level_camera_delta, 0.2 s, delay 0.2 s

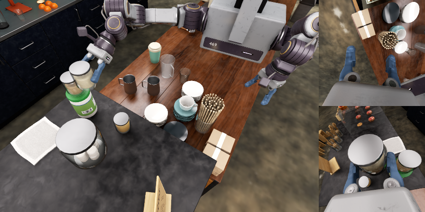R -225 418 423, -52 47 -71, -80 0 59, 64. L 362 489 413, -18 98 -3, -42 -5 90, 72. Base. Camera 1932, 2 81 58, 100 -3 0

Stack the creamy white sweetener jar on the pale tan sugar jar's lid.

R442500537501511499491 L500500500 B500500500
